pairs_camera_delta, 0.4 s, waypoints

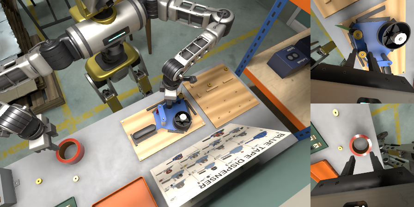R -371 140 679, 3 46 89, -36 -82 44, 44. L 65 -21 822, 2 46 89, -10 89 -45, 33. Base. Camera 1659, -3 -46 -89

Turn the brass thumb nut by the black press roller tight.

R: position x=+0 y=+0 z=+0 | L: position x=+0 y=+0 z=+0 rotation rx=-0.7 ry=-25.0 rz=-48.0 | base forward=+0 left=+0 turn_left=+0.0
